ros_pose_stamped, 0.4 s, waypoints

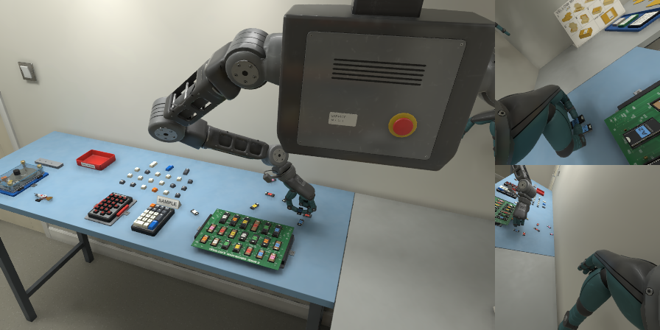R 352 -382 308, 1 0 -100, 64 77 0, 96, tips 15 -12 123, 21 106 124, 4 106 125, -13 107 122. L 235 112 47, 0 0 -100, 10 99 0, 4, tips 17 -33 106, 18 -60 108, 6 -44 66, -10 -41 59. Base. Camera -721 81 803, 83 19 -52, 23 -97 1
right_pose: {position: {x: 0.3525, y: -0.3816, z: 0.3077}, orientation: {x: 0.342, y: 0.940, z: 0.000, w: 0.005}}
right_gripper: {position: 0.0960}
right_thumb: {thumb_x: 0.0149, thumb_y: -0.0120, thumb_z: 0.1231}
right_index: {index_x: 0.0211, index_y: 0.1056, index_z: 0.1242}
right_middle: {middle_x: 0.0040, middle_y: 0.1063, middle_z: 0.1253}
right_ring: {ring_x: -0.0125, ring_y: 0.1067, ring_z: 0.1216}
left_pose: {position: {x: 0.2345, y: 0.1120, z: 0.0474}, orientation: {x: 0.052, y: 0.999, z: 0.001, w: 0.000}}
left_gripper: {position: 0.0043}
left_thumb: {thumb_x: 0.0174, thumb_y: -0.0329, thumb_z: 0.1061}
left_index: {index_x: 0.0181, index_y: -0.0600, index_z: 0.1079}
left_middle: {middle_x: 0.0065, middle_y: -0.0443, middle_z: 0.0663}
left_ring: {ring_x: -0.0100, ring_y: -0.0415, ring_z: 0.0593}
base: {forward: 0.0000, left: 0.0000, turn_left: 0.000}

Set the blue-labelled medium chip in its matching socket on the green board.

right_pose: {position: {x: 0.3525, y: -0.3816, z: 0.3076}, orientation: {x: 0.342, y: 0.940, z: -0.001, w: 0.005}}
left_pose: {position: {x: 0.1377, y: 0.1463, z: 0.0436}, orientation: {x: 0.049, y: 0.999, z: 0.001, w: 0.000}}
left_gripper: {position: 0.0004}
left_thumb: {thumb_x: 0.0174, thumb_y: -0.0352, thumb_z: 0.1048}
left_index: {index_x: 0.0180, index_y: -0.0573, index_z: 0.1064}
left_middle: {middle_x: 0.0065, middle_y: -0.0443, middle_z: 0.0662}
left_ring: {ring_x: -0.0100, ring_y: -0.0416, ring_z: 0.0593}
